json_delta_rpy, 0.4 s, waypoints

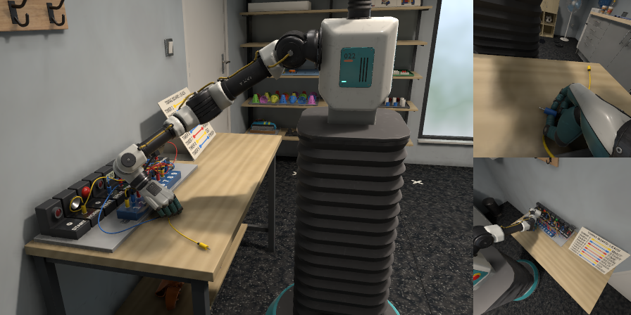R 158 -550 716, -37 19 -91, 45 89 0, 4, tips 18 32 106, 18 59 108, 7 43 74, -9 41 66, -21 39 60. Base. Camera 1187 -62 1307, -91 -24 -34, -24 97 -3

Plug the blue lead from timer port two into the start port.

{"arm": {"position": {"x": 0.0, "y": 0.7, "z": -1.4}, "rotation": {"roll": 0.3, "pitch": 0.3, "yaw": 0.2}, "grip": 0.00, "thumb": {"thumb_x": -0.1, "thumb_y": 6.5, "thumb_z": -2.8}, "index": {"index_x": 1.0, "index_y": -7.1, "index_z": -2.8}, "middle": {"middle_x": 0.0, "middle_y": 0.0, "middle_z": -2.5}, "ring": {"ring_x": 0.0, "ring_y": 0.0, "ring_z": -2.5}, "little": {"little_x": 0.0, "little_y": 0.0, "little_z": -2.5}}, "base": {"forward": 0.4, "left": 0.0, "turn_left": 0.0}}
